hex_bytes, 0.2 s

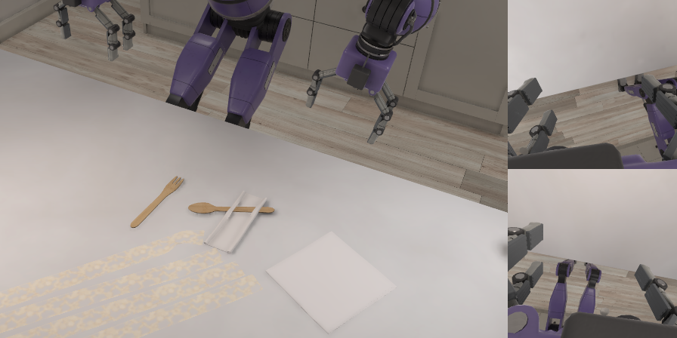R -303 675 1236, 0 100 0, -90 0 43, 128. L 217 717 1063, -20 98 5, -91 -20 36, 128. Camera 862, 4 63 78, 100 -6 0

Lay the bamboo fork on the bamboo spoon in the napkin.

8008018008008008000008CE8BB8D57BE7D8888000
